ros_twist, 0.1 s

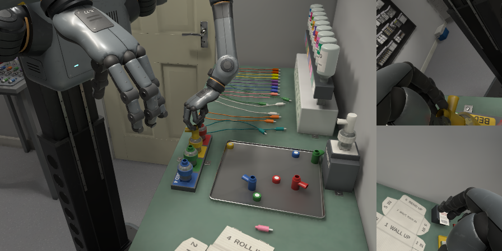R 514 -254 507, 0 0 -100, 100 0 0, 96, tips 17 -13 122, 29 106 123, 6 107 125, -18 107 121. L 271 230 128, 2 -13 -99, 41 91 -11, 8, tips 17 -34 123, 25 -60 124, 6 -58 123, -14 -43 56. Base. Camera 851 -529 729, -53 66 -53, 79 61 -4

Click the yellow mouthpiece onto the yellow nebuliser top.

right_twist: {linear: {x: 0.000, y: 0.000, z: 0.000}, angular: {x: 0.00, y: 0.00, z: 0.00}}
right_gripper: {position: 0.096}
right_thumb: {thumb_x: 0.000, thumb_y: 0.000, thumb_z: 0.000}
right_index: {index_x: 0.000, index_y: 0.000, index_z: 0.000}
right_middle: {middle_x: 0.000, middle_y: 0.000, middle_z: 0.000}
right_ring: {ring_x: 0.000, ring_y: 0.000, ring_z: 0.000}
left_twist: {linear: {x: -0.001, y: -0.003, z: 0.032}, angular: {x: 0.00, y: 0.00, z: 0.00}}
left_gripper: {position: 0.000}
left_thumb: {thumb_x: -0.010, thumb_y: 0.080, thumb_z: 0.025}
left_index: {index_x: 0.005, index_y: -0.046, index_z: 0.015}
left_middle: {middle_x: 0.000, middle_y: -0.041, middle_z: 0.016}
left_ring: {ring_x: 0.000, ring_y: 0.000, ring_z: 0.000}
cmd_vel: {linear: {x: 0.000, y: 0.000}, angular: {z: 0.00}}
